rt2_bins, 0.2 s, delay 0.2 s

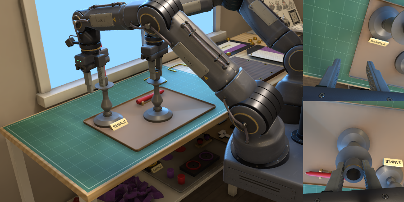R 528 -4 179, 0 0 -100, -3 100 0, 31. L 600 236 206, -1 -1 -100, 0 -100 1, 46. Base. Camera -233 1010 668, 56 -71 -43, -80 -59 -5

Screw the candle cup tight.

0 128 128 128 128 128 89 206 128 128 128 128 128 128 148 128 128 128
